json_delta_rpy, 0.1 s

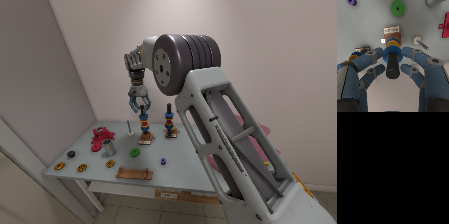R 871 405 1027, 0 0 -100, 12 99 0, 31, tips 18 -23 146, 18 24 147, -18 23 147, -18 -24 147. Base. Camera 317 198 1360, 85 8 -52, 9 -100 0

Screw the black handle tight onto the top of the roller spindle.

{"arm": {"position": {"x": 1.0, "y": -3.5, "z": -0.3}, "rotation": {"roll": 0.1, "pitch": -0.2, "yaw": 12.2}}}
